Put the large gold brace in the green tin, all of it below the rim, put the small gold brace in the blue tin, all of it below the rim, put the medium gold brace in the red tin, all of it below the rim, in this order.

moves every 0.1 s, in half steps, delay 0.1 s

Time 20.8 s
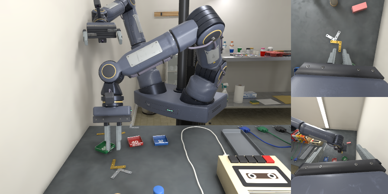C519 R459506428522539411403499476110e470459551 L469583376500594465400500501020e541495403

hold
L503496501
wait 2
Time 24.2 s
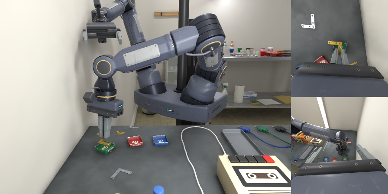C519 R459506427522539411403499476110e470459551 L459581393490599495410493544009e540501399

L495514515
L500512504503502501500
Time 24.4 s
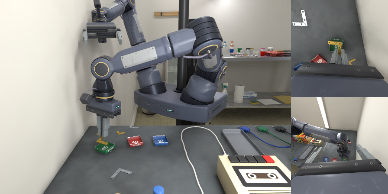C519 R459506428522539411403499476110e470459551 L457582397489599499413491549009e539503399

hold
L503500501
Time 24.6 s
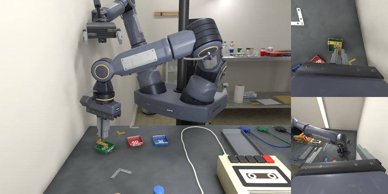C519 R459506428522539411403499476110e470459551 L457584398489599500414490549009e539504399

hold
hold
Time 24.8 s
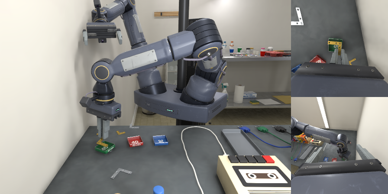C519 R459506428522539411403499476110e470459551 L457584398489599500414490549009e539504399

L498506501
L496514500497500499500
L497516499
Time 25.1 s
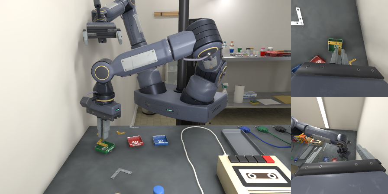C519 R459506428522539411403499476110e470459551 L457585398489599500414490549009e539504399

L500514500
L501514497
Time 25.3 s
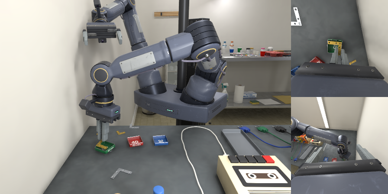C519 R459506428522539411403499476110e470459551 L456587397489599499414491550009e538505399

L498512497
L498508497
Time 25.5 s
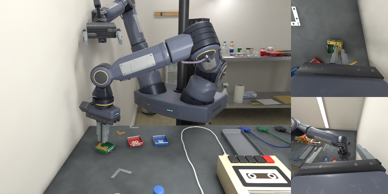C519 R459506428522539411403499476110e470459551 L456588397489599499414491550009e537506398

L500504500
hold
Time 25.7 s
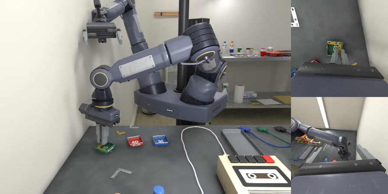C519 R459506428522539411403499476110e470459551 L456590397489599499414491549009e537507398

hold
hold
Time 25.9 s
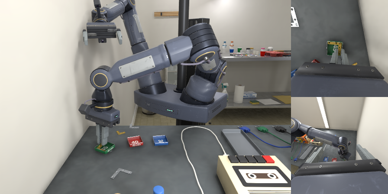C519 R459506428522539411403499476110e470459551 L456590397489599499414491549009e537507398

L503498501500498500510
L501498502500498500507
hold
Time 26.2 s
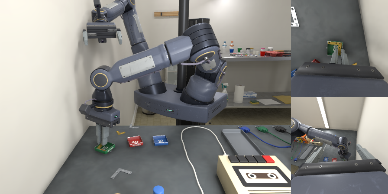C519 R459506428522539411403499476110e470459551 L456590397489599499413491549009e537507398

L501500502
hold
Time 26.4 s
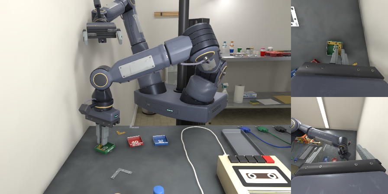C519 R459506428522539411403499476110e470459551 L456590397489599499413491549015e537507398

hold
hold
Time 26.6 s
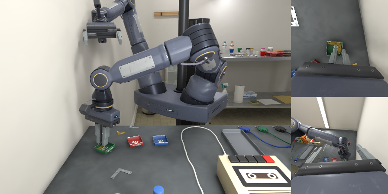C519 R459506428522539411403499476110e470459551 L456590397489599499413491549016e537507398

hold
L503482501501500502504
L505466504499504503500
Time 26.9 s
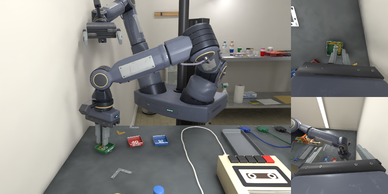C519 R459506428522539411403499476110e470459551 L456590397489599499413491549016e537507398

L517460525493518504500
L530462548487532505500
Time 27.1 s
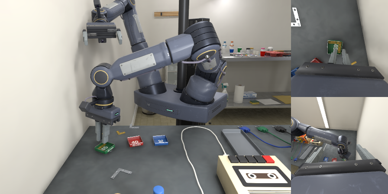C519 R459506427522539411403499476110e470459551 L456587397489599499414491550016e538505398

L538472561482544508500
L540486565481550511500
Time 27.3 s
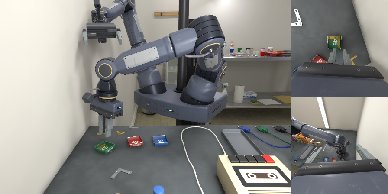C519 R459506428522539411403499476110e470459551 L459583402486599496420491560020e542500399

L538496561481548511500
L536502555482542508500e529476506
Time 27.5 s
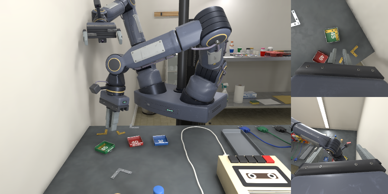C519 R459506428522539411403499476110e470459551 L463581409481598491433494574020e546495401

L531508549487534505500
L526516541491526505500
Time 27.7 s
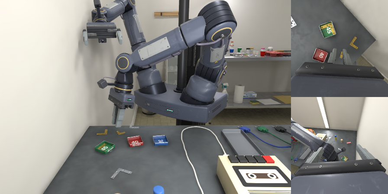C519 R459506428522539411403499476110e470459551 L467581415476596488446497584020e550492402

L515518522495514503500
L506518510498508501500
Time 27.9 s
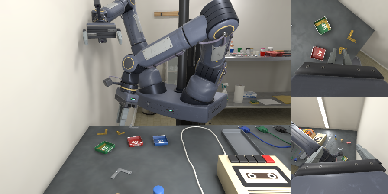C519 R459506428522539411403499476110e470459551 L470583419473595487455499590020e551491402

L502512503
hold
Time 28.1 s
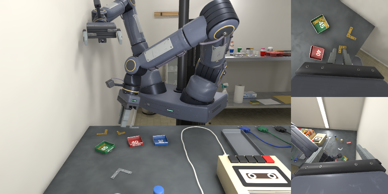C519 R459506428522539411403499476110e470459551 L470585420472595487458500591020e550491402

hold
hold
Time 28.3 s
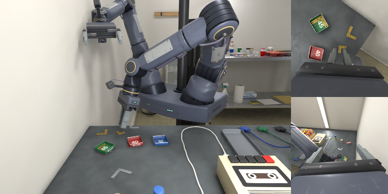C519 R459506427522539411403499476110e470459551 L471586420472595487459500591020e550492402

L498510501
L497520502498500501500
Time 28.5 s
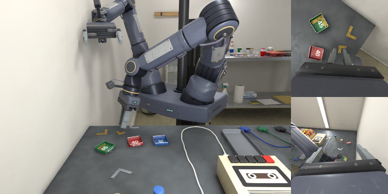C519 R459506428522539411403499476110e470459551 L470586420472595487459500591020e550492402

L497526502
L499526503
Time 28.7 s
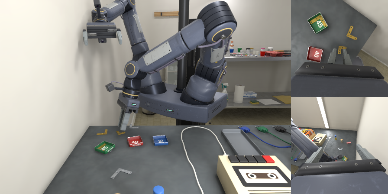C519 R459506428522539411403499476110e470459551 L470589421472595487459500591020e549493401

L501520502
L501514502
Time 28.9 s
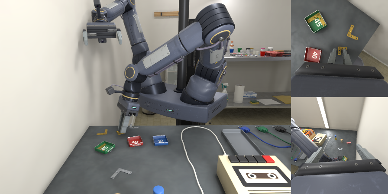C519 R459506428522539411403499476110e470459551 L470592421472595487459500591020e547494401

hold
hold
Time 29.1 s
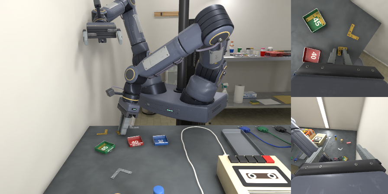C519 R459506428522539411403499476110e470459551 L470593421472595487459500591020e547495401

hold
hold
L502500499500500500480
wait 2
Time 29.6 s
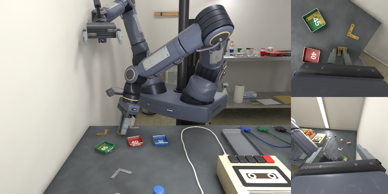C519 R459506428522539411403499476110e470459551 L470593421472595487459500591020e547495401

hold
hold
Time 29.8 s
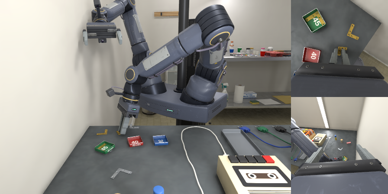C519 R459506428522539411403499476110e470459551 L470593421472595487459500591010e547495400

hold
L501498502
L501486502
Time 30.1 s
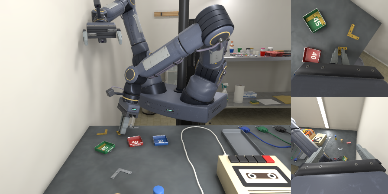C519 R459506428522539411403499476110e470459551 L470593421472595487459500591009e547495400

L504468500
L523450491500506500500
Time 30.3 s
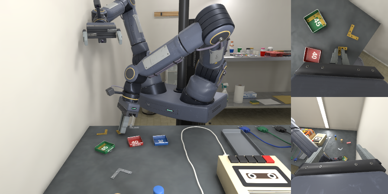C519 R459506427522539411403499476110e470459551 L470591421472595487459500591009e547495401

L546444480500514500500
L567456468500518500500
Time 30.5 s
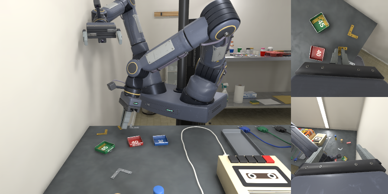C519 R459506428522539411403499476110e470459551 L473585419471595487462501592009e551491402

L582474462500520500500e604484500
L589488458500522500500
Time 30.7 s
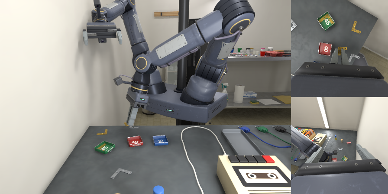C519 R459506428522539411403499476110e470459551 L481581415470595489468501595009e561488402

L589498458500522500500
L584506461502520499500
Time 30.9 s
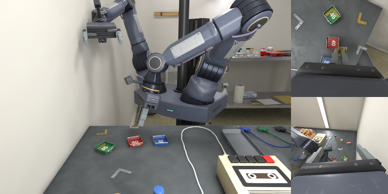C519 R459506427522539411403499476110e470459551 L491580410469595492476501597009e573487403

L579510464502518499500
L564518470500514500500
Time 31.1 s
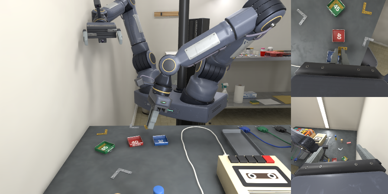C519 R459506428522539411403499476110e470459551 L499581406469595495483500599009e583486404

L546524480500510500500
L524524489499506498500
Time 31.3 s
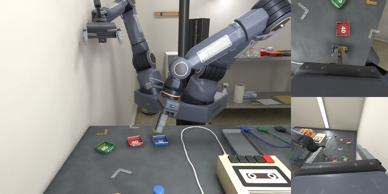C519 R459506427522539411403499476110e470459551 L506583403469595496488500599009e590487405

L510520497
hold
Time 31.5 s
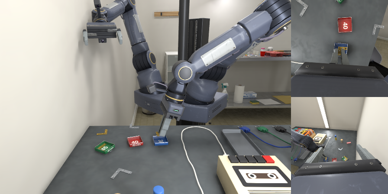C519 R459506427522539411403499476110e470459551 L508586402469595497490500599009e592488405

L501502502
hold
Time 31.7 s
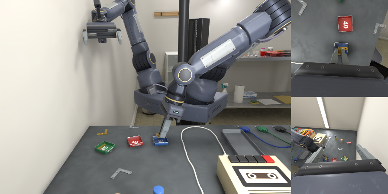C519 R459506427522539411403499476110e470459551 L508587402469595496490500599009e592489404

hold
L497506502501502502500
L495512503499504503500
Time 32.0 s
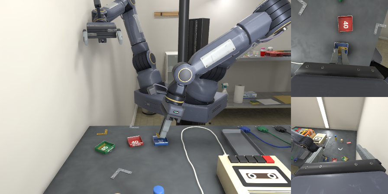C519 R459506427522539411403499476110e470459551 L508587402469595496490500599009e592489404

L497514502
L499514503
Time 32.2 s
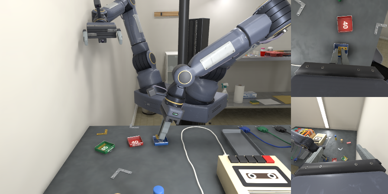C519 R459506427522539411403499476110e470459551 L507589402468595497492501600009e592490403

L499514503
L501512502
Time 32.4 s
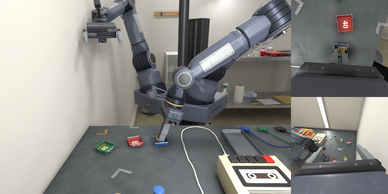C519 R459506427522539411403499476110e470459551 L507591402468595497492501600009e591491403

L501508502
L501504502500500500510
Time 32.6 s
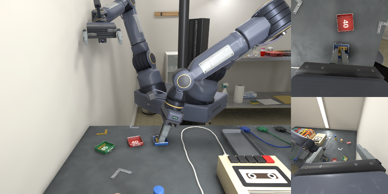C519 R459506427522539411403499476110e470459551 L507592402468595497492501600009e590492402

L501500502500500500505
hold
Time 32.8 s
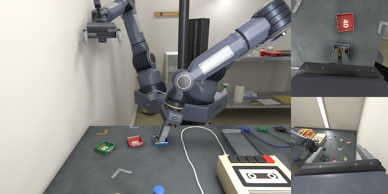C519 R459506427522539411403499476110e470459551 L507592402468595497492500600009e590492402

hold
hold
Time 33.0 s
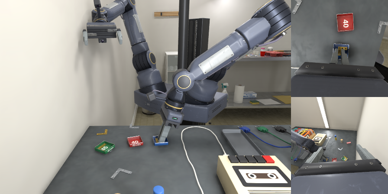C519 R459506427522539411403499476110e470459551 L507592402468595497492501600013e590492402

hold
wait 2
L501484502500500500506
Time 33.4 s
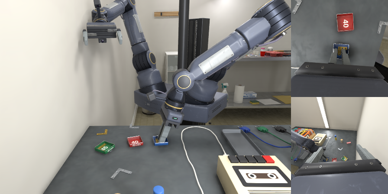C519 R459506427522539411403499476110e470459551 L507592402468595497492501600014e590492402

L495468503
L471456510e490490503
